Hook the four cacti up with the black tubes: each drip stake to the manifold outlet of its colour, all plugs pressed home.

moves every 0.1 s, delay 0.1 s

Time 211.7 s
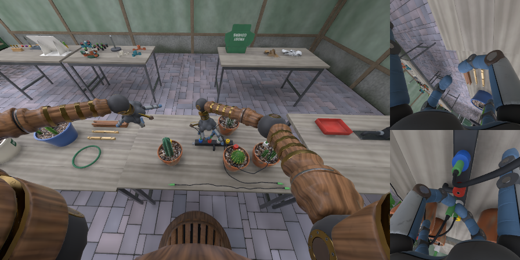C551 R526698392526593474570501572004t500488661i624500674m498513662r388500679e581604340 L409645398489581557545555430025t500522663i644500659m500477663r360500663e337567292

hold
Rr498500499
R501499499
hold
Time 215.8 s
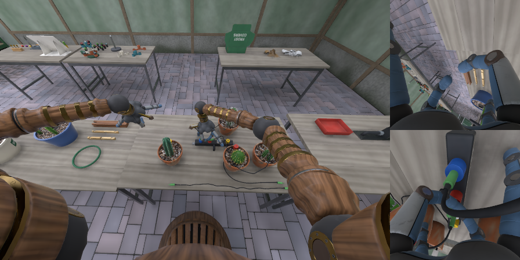C551 R525705393527593474570500572000t500493660i622500675m500506660r380500676e576608339 L409645398489581557545555430025t500522663i644500659m500477663r360500663e337566292

Rt500511490i493500503m500482484r507500503
Rt500507493i491500504m500488489r509500504
Rt500503497i491500504m500494494r509500504
Rt500501497i497500502m500497495r504500501
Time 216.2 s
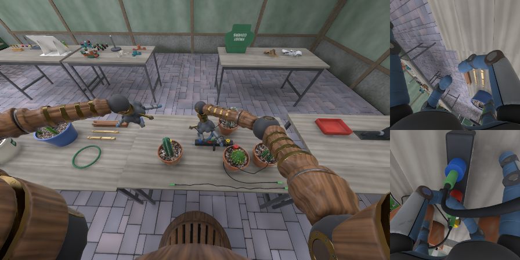C551 R525705393527593474570500572000t500493660i614500678m500506660r388500679e576608339 L409645398489581557545555430025t500522663i644500659m500477663r360500663e337566292

R501499498t500494500i513500494m500504499r487500494
Rt500487502i529500483m500514502r477500488
Rt500485503i525500484m500517504r468500481
R501499499i517500488m500513504
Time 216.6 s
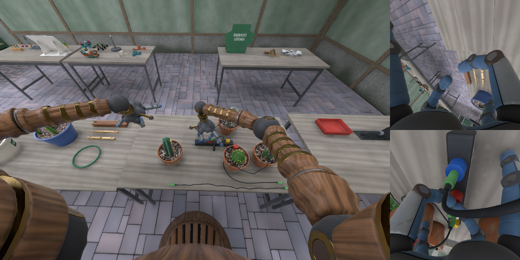C551 R525705393527593474570500572010t500484661i631500670m500514660r375500673e576608339 L409645398489581557545555430025t500522663i644500659m500477663r360500663e337566292

Rt500496501i509500493r484500488
Rt500501500i508500493m500501500
R501498499t500502500m500499500
R501497499
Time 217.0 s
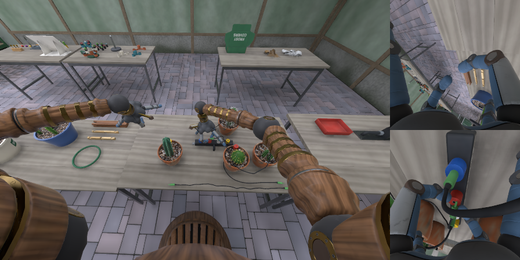C551 R525705393527593474570500572025t500477663i643500660m500523663r355500659e577608339 L409645398489581557545555430025t500522663i644500659m500477663r360500663e337566292

R501496499t500501500i504500497m500498500
R501495499t500501500
R501492499i502500498
R501490498t500501500
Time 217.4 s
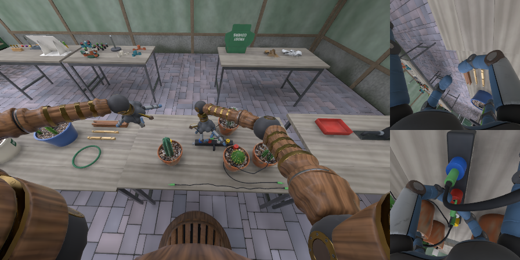C551 R526703393527593474570500572022t500479663i646500658m500521663r355500658e577607340 L409645398489581557545555430025t500522663i644500659m500477663r360500663e337566292

R501489498
R501491499t500501500m500499500
R500493499
R500495499
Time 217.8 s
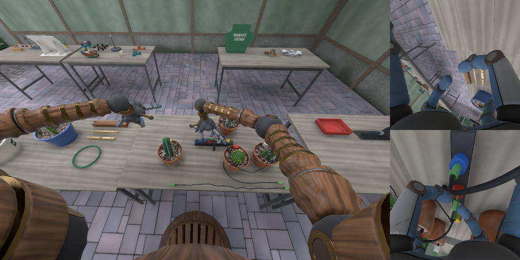C551 R526699393527593474570500572021t500480663i646500657m500520663r355500658e579606340 L409645398489581557545555430025t500522663i644500659m500477663r360500663e337566292

hold
hold
hold
R502499498501498502500t500497500m500503500
R503498498502496504500
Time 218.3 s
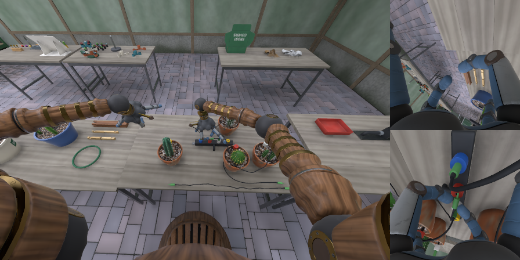C551 R525698393527593474569500572020t500480663i646500657m500520663r355500658e580606340 L409645398489581557545555430025t500522663i644500659m500477663r360500663e337566292

R505498498504493507500e519499496
R506499498505490509500e526499493
R506498498505490508500
R504499497504492507500
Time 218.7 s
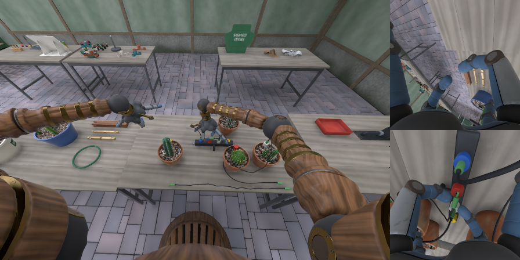C551 R527698393519597483560502580026t500477663i646500657m500523663r355500658e591606337 L409645398489581557545555430025t500522663i644500659m500477663r360500663e337567292

R504499498503492506500
R505499498503492506500
R504499498503492506500
R504500498503492506500
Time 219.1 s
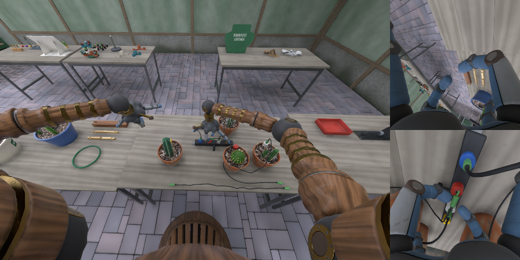C551 R528698393512599490549503587026t500477663i646500657m500523663r355500658e599607333 L409645398489581557545555430025t500522663i644500659m500477663r360500663e337567292

R505500499503492505500
R505501498503492505500
R504505498504490506500e515503491
R505510498504489507500e515505490
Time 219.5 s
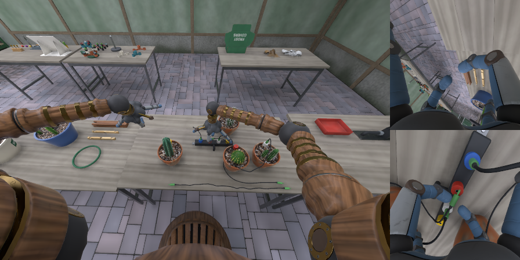C551 R529699393505600496537502593026t500477663i646500657m500523663r355500658e606608329 L409645398489581557545555430025t500522663i644500659m500477663r360500663e337567292

R504511498503492505500
R503509499
R501506499r499500499
R501503499
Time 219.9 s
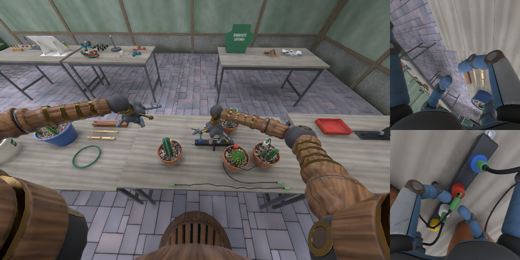C551 R530703393500600499528501596026t500477663i646500657m500523663r354500658e608610327 L409645398489581557545555430025t500522663i644500659m500477663r360500663e337567293

hold
hold
hold
hold
hold
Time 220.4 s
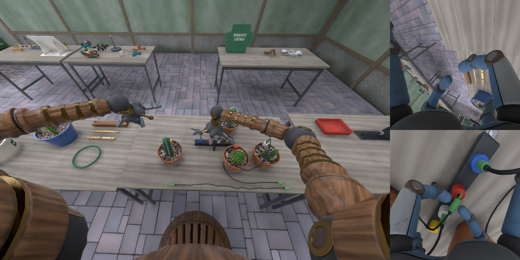C551 R530704393500600499529501596026t500477662i646500657m500523663r354500657e608610327 L409645398489581557545555430025t500522663i644500659m500477663r360500663e337567292

R501500499t500503500m500496500
Rt500509500m500491500
Rt500501500i499500501m500498499r501500501
Rt500504498i496500504m500494496r505500504
Rt500503500i500501500m500496500r500500501
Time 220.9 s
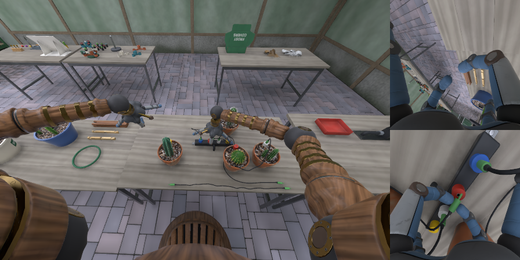C551 R530704393500600499529501596016t500481662i645500658m500518661r355500658e608611327 L409645398489581557545555430025t500522663i644500659m500477663r360500663e337567292

Rt500502500i500500499m500498500
Rt500503498i498500501m500495497r504500503
Rt500507495i492500506m501489493r508500506
hold
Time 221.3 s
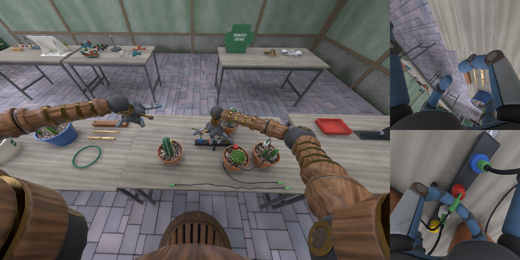C551 R530704393500600499529501596009t500485661i642500660m500514660r359500661e608611327 L409645398489581557545555430025t500522663i644500659m500477663r360500663e337567292

Rt500507496i492500506r508500506
Ri492500506m500491494r508500505
Ri492500505r508500505
Ri492500505r508500505
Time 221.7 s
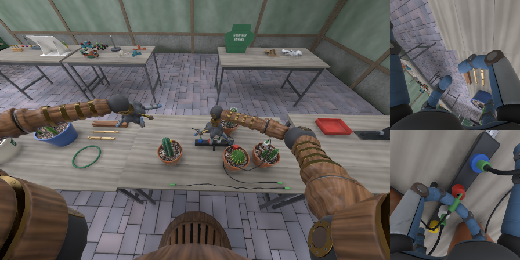C551 R530704393500600499529501596008t500485662i632500668m499513661r369500668e608611327 L409645398489581557545555430025t500522663i644500659m500477663r360500663e337567292

R501498499i492500505r507500504
R501496499500501500500i492500505r507500504
R500490500500507500500i492500504r506500504
R499485501500513500500i491500504r505500503
